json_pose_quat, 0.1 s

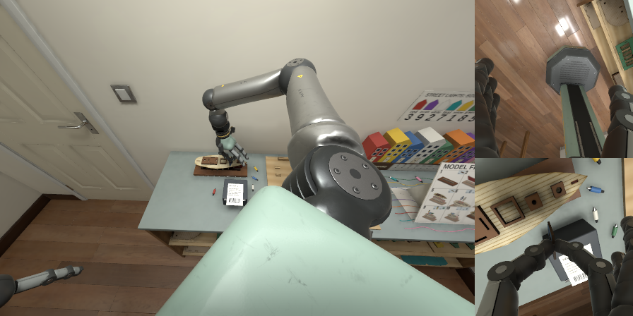R 458 -442 168, -17 -6 -98, -93 -33 18, 0, tips 0 -8 144, 23 80 144, 0 6 146, -23 78 145. L 432 222 303, 0 0 -100, 0 -100 0, 126, tips 0 76 145, 23 -74 147, 0 -74 147, -23 -74 147. Base. Head -51 49. Camera 105 -62 763, 41 -51 -75, -78 -63 0
{"right": {"position": [0.458, -0.442, 0.168], "rotation": [0.072, 0.815, -0.573, -0.051], "gripper": 0.000, "thumb": [0.000, -0.008, 0.144], "index": [0.023, 0.080, 0.144], "middle": [0.000, 0.006, 0.146], "ring": [-0.023, 0.078, 0.145]}, "left": {"position": [0.432, 0.222, 0.303], "rotation": [0.001, -1.000, 0.000, 0.001], "gripper": 0.126, "thumb": [0.000, 0.076, 0.145], "index": [0.023, -0.074, 0.147], "middle": [0.000, -0.074, 0.147], "ring": [-0.023, -0.074, 0.147]}, "base": [0.000, 0.000, 0.000], "head": [-0.889, 0.850]}

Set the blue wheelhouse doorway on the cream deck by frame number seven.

{"right": {"position": [0.509, -0.426, 0.169], "rotation": [0.072, 0.851, -0.519, -0.042], "thumb": [0.000, 0.011, 0.133], "index": [0.023, 0.080, 0.145], "middle": [0.000, -0.026, 0.125]}, "left": {"rotation": [0.000, -1.000, 0.000, 0.001]}, "head": [-0.887, 0.850]}
